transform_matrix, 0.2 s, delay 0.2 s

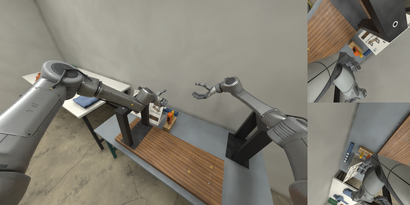R 827 -351 1172, 69 72 -2, -1 -1 -100, 62, tips 12 12 134, 24 90 135, 7 90 135, -11 91 131. L 769 -96 1153, 74 -67 0, 1 1 100, 62, tips 12 -12 134, 25 -90 135, 6 -90 135, -11 -91 131. Base. Head -2 37. Camera 145 3 1571, 79 -3 -61, -3 -100 0
right matrix: 0.724 -0.011 0.690 0.827 -0.690 -0.013 0.724 -0.351 0.001 -1.000 -0.017 1.172; gripper: 0.062; thumb: 0.012 0.012 0.134; index: 0.024 0.090 0.135; middle: 0.007 0.090 0.135; ring: -0.011 0.091 0.131
left matrix: 0.668 0.013 0.744 0.769 0.744 0.013 -0.669 -0.096 -0.018 1.000 -0.001 1.153; gripper: 0.062; thumb: 0.012 -0.012 0.134; index: 0.025 -0.090 0.135; middle: 0.006 -0.090 0.135; ring: -0.011 -0.091 0.131
base: 0.000 0.000 0.000
head: -0.035 0.652

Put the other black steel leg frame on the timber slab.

right matrix: 0.725 -0.012 0.688 0.827 -0.689 -0.008 0.725 -0.357 -0.003 -1.000 -0.013 1.170; index: 0.025 0.091 0.135
left matrix: 0.667 0.013 0.745 0.769 0.745 0.008 -0.667 -0.102 -0.015 1.000 -0.004 1.153; middle: 0.006 -0.091 0.135; ring: -0.011 -0.090 0.131
base: 0.008 -0.071 -0.207
